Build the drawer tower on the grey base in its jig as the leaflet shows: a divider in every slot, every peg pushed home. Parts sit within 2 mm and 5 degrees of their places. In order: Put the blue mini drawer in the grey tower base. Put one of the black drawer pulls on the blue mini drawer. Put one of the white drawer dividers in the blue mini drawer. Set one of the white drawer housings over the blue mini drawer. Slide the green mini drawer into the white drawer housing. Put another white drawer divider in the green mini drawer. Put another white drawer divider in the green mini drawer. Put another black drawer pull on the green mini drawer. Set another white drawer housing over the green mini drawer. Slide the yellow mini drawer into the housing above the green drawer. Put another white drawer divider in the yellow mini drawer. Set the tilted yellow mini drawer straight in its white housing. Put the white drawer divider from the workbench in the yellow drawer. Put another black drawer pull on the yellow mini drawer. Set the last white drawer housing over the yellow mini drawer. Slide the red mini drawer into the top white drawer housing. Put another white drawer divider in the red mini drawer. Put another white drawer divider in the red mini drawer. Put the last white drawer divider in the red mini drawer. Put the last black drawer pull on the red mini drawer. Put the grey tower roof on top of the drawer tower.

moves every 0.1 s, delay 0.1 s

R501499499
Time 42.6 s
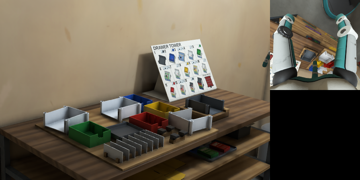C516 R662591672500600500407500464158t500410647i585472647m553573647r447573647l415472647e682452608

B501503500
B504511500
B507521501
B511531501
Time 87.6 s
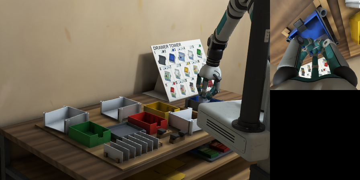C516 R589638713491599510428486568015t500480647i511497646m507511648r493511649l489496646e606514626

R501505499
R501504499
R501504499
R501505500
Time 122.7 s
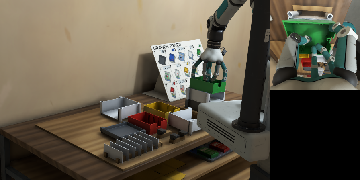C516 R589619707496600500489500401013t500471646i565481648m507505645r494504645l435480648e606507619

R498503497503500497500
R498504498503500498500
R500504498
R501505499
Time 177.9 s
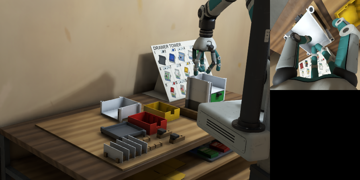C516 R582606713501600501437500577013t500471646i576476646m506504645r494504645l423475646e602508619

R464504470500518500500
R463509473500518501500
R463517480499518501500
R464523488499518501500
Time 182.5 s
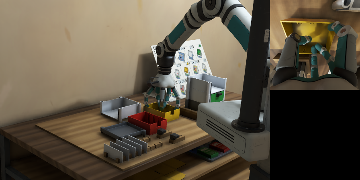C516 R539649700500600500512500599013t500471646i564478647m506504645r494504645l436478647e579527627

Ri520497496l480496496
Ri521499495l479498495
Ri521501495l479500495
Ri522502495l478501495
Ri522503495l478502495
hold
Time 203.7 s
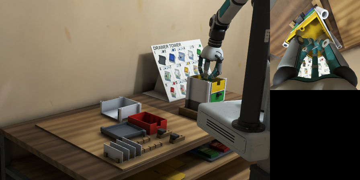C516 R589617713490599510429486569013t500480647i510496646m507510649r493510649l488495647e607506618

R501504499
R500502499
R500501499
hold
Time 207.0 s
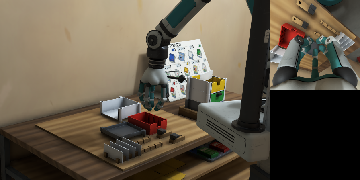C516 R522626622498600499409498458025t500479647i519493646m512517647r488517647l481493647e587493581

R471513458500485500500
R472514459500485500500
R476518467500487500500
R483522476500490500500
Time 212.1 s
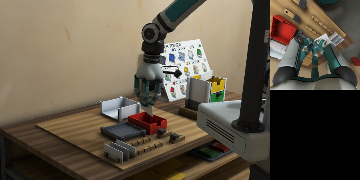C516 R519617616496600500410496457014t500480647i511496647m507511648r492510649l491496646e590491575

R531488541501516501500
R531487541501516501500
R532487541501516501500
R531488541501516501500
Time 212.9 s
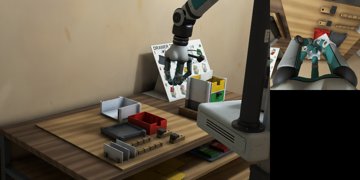C516 R546606654492600505400492505014t500480647i511496647m507511648r492510649l491496646e601489580

R532488541502516501500
R532489540502516501500
R534490539502516500500
R535491539502516500500
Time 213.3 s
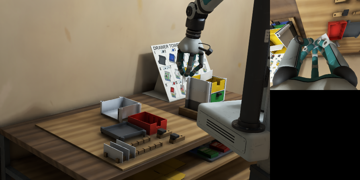C516 R560601672492599509405490529014t500480647i511496647m507511648r492510649l491496646e603490585

R536493538502516501500
R538495537502516501500
R539496536502516500500
R540497534503516500500
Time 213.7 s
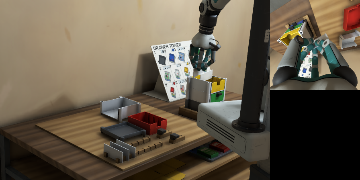C516 R576599690494599513415488552014t500480647i511496647m507511648r492510649l491496646e605492592

R540500532503515500500
R535506527502511500500
R527512522501507500500
R515514513501504499500
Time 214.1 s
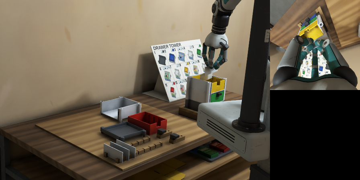C516 R592601704496599516427486567014t500480647i511496647m507511648r492510649l491496646e608495601

R506512504
R502506500501500500500
hold
hold
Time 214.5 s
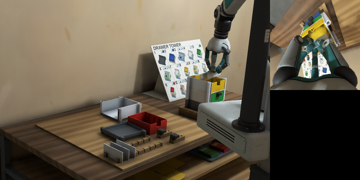C516 R595605706497598517429486569014t500480647i511496647m507511648r492510649l491496646e609498605

R500499499
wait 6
R500499498
hold
R501499499
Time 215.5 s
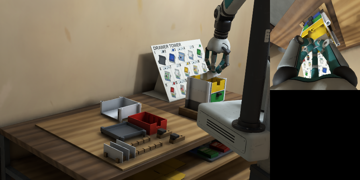C516 R595605706497598517428486568014t500480647i511496647m507511648r492510649l491496646e609497605

hold
R500500500
R498501501499500499500
R497502502499500498500
R496502502499500498500
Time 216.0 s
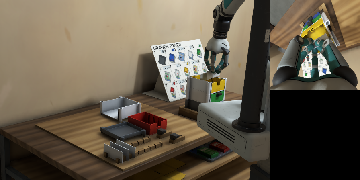C516 R594606707498599516428487569014t500480647i511496647m507511648r492510649l491496646e609498606

R498503501
R500504500
R500503499
R498501497
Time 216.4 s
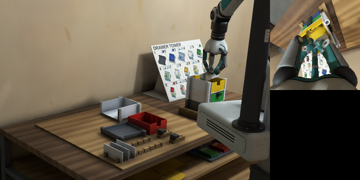C516 R593608707500599516428489569014t500480647i511496647m507511648r492510649l491496646e608499608

R498501496499500500500
R501502498497500502500
R503503501496500505500
R504504503496500505500
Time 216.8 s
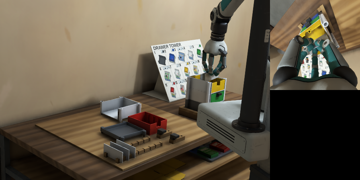C516 R593609707498599513428489569014t500480647i511496647m507511648r492510649l491496646e608500608

R504504502496499504500
R502504501
R501504500
R501505499
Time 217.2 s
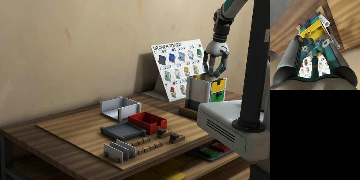C516 R593611708493599508428489569014t500480647i512496647m507511648r493510649l492496645e609502612

R502506499
R501499500
hold
R501498499
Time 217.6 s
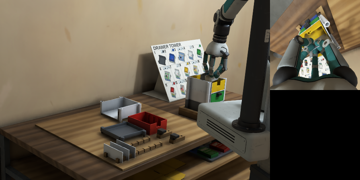C516 R593611708493599508428489569014t500480647i511496647m507511648r493510649l493496644e609502612

hold
R501499499
hold
R501498499
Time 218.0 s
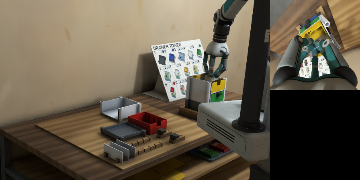C516 R593611707493599508428489569014t500480647i511497647m507511648r493510649l493496644e609502612

R501494499
R502490499
R503487498501500501500
R503487496502500501500
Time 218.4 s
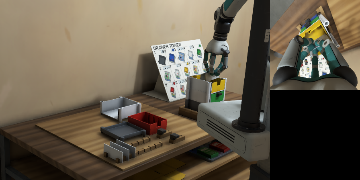C516 R594608707493599509428489569014t500480647i511497647m507511648r493510649l493496644e609501611

R504492495503500501500
R504497496504499501500
hold
R501499499
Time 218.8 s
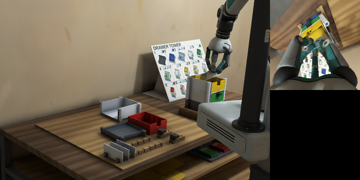C516 R595606706491599513428484568014t500480647i511497647m507511648r493510649l493496644e610499607

hold
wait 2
R500500499
R499501501500499499500
R498501502500498499500
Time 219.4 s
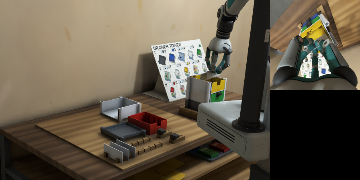C516 R595606706491599513428485567014t500480647i511497647m507511648r493510649l493496644e610499607

R498501503500498499500
R498502503500499498500
R499504501500499499500
R500504499
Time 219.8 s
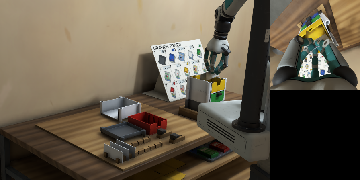C516 R594607708493599513426487566014t500480647i511497647m507511648r493510649l493496644e609500609

R500502498
R498501497
R499501497499500502500
R501503500496500504500
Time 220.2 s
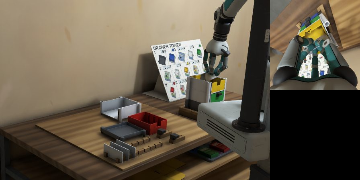C516 R593609707493599512426486565014t500480647i511497647m507511648r493510649l493496644e609500609

R503504502495500504500
R504504502496500504500
R503503501497500504500
R502503500
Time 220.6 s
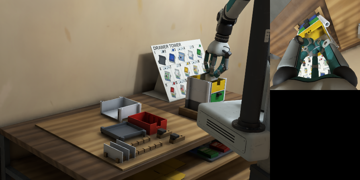C516 R594611708487599506426486566014t500480647i511497647m507511648r493510649l493496644e610502613

R501505499
R501505498
R501505499
R501505499
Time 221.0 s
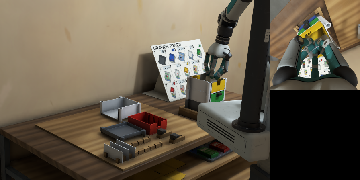C516 R594613708485599505427486566014t500480647i511497647m507511648r493510649l493496644e611503614

R501505499
R501504499
R501504499
R501504499
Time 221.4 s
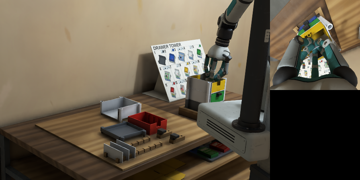C516 R594615708486599505427486566014t500480647i511497647m507511648r493510649l493496644e611504615

R501505499
R501505498
R500505498
R500505499
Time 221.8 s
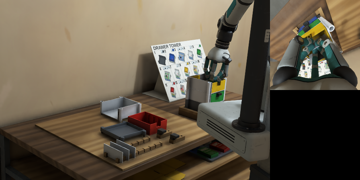C516 R594618707486599505427486566014t500480647i511497647m507511648r493510649l493496644e610505616

R501505500
R501503499
Ri501499500l492501504
R500499499l489502505
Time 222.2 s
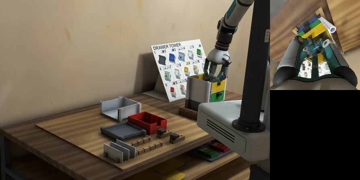C516 R594619707485599505427486566013t500481646i511497647m507511648r493510649l493496644e610505617

Rt500498501i501498500l487503505
Rt500499500i502500500r504495497l486505504
Ri502502501l489506503
Ri502504501l494507501
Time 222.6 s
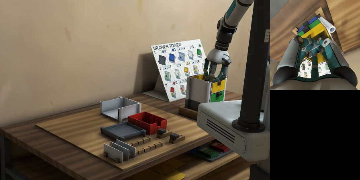C516 R594619707486599505427486566013t500480647i511494646m506510648r492509649l484494649e610505617

hold
R501497499500500499500
R501491500499500498500i500502500l507503497
R500484500498499496500i499503499l510503495
R500480499497498495500i499504499l510504495
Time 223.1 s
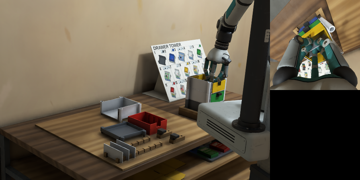C516 R594618707487599504427488567013t500479646i512495647m506510648r492510649l484494649e610505616

R500478499497498494500i498506498l510507494
R500478500497499494500i497507498m496494497l508509495
R501481499497499495500i496508497l505510496
R503488498498499496500
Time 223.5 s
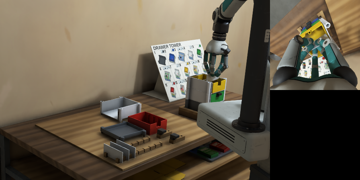C516 R594609707496600500424497565013t500479646i513496647m507510648r493509648l491495646e608504615

R504494497
R503497498499500499500
hold
R500500499
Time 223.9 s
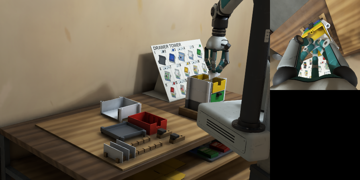C516 R595605707500600497424501565014t500479646i512497647m507511649r493511649l491496646e608504615

hold
hold
hold
R500500500502500502500
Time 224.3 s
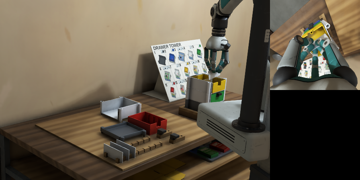C516 R595606707500600497424502565014t500479646i512497647m507511649r493511649l491496646e608504615

R499502500506501506500
R499503499509502509500
R500503499506502506500
R501504499502501502500
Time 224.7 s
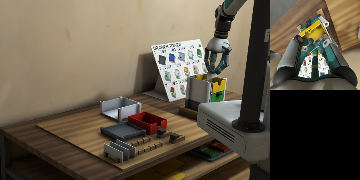C516 R594607707491599506425489566015t500479646i512497647m507511649r493511649l491496646e609502612

R500505499
R499502497
R498500497500500501500
R500501499498500503500
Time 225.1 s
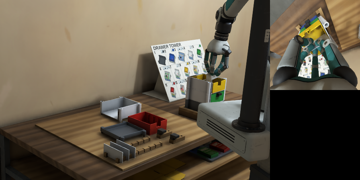C516 R594609707490599507426488566015t500479646i512497647m507511649r493511649l491496646e610501611

R503504500495500505500
R503505502495500505500
R503503502496500504500
R502503501
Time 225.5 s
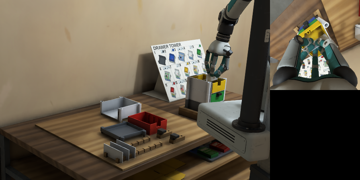C516 R594611707484599501427488567015t500479646i512497647m507511649r493511649l491497646e611504615

R501505500
R500506499
R500506500
R501499500i499498499l493499503
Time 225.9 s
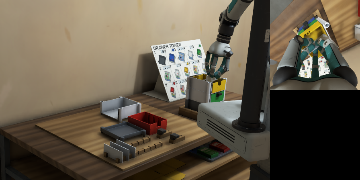C516 R594612707483598500427487567015t500479646i512497647m507511649r494511649l493497645e611505616

R501498499l489498505
Ri499498499l488499505
Ri500501500r504495497l487502505
Ri500504500m496495497l492505502
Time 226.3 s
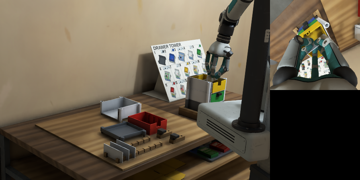C516 R594612707483599499427488567012t500479646i511493646m506509648r493509648l485493649e611505616

Ri501507500m496496497l498508499
hold
R501495499501501499500
R501487499501502496500i500502500
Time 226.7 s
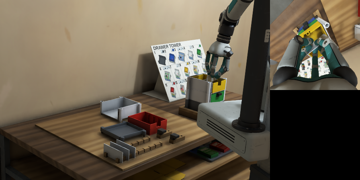C516 R594612707483599500427488567013t500479647i512495647m507510649r494510648l482495649e611505616

R498483496501502494500i500503500
R495484491502503492500i500505500l500504499
R494489488501503492500i500507499
R494495488501502495500i500509498
